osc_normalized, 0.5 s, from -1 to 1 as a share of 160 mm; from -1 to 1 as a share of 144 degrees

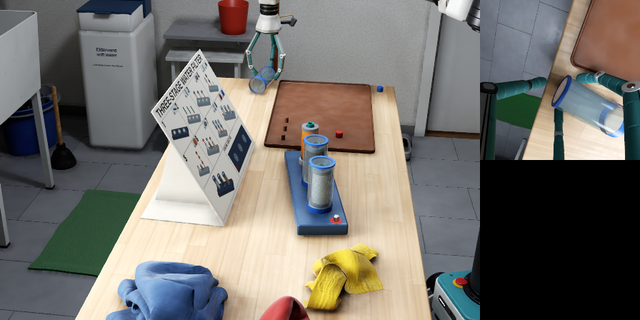R 544 -689 853, 0 0 -100, 49 87 0, 55, tips 0 -30 199, 33 17 199, -32 16 199. Base. Camera 1021 1438 1642, -16 -88 -46, -98 18 0

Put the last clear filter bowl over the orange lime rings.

[0.055, 0.102, 0.206, 0.044, -0.021, 0.000, 0.49, 0.000, -0.029, 0.000, 0.002, 0.016, 0.009, -0.021, 0.029, 0.009, 0.000, 0.000, 0.000]
